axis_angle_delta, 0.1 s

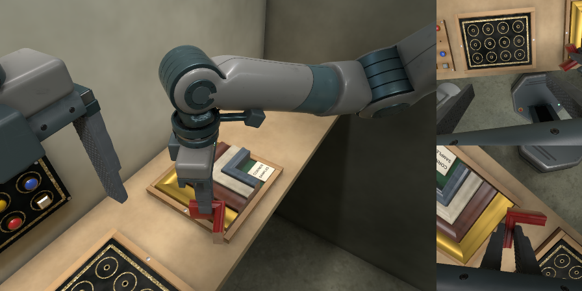R 563 7 104, 1 -1 -100, -45 89 -1, 17. L 563 231 300, 0 0 -100, 0 -100 0, 128. Base. Camera 342 271 553, 43 -61 -67, -84 -54 -5

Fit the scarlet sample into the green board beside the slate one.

right position: -0.2 -2.2 0.0; rotation: 0.00 0.03 1.00 19.5; gripper: 0.0
left position: 0.0 0.0 0.0; rotation: 1.00 -0.07 -0.01 0.1
base: 0.0 0.0 0.0
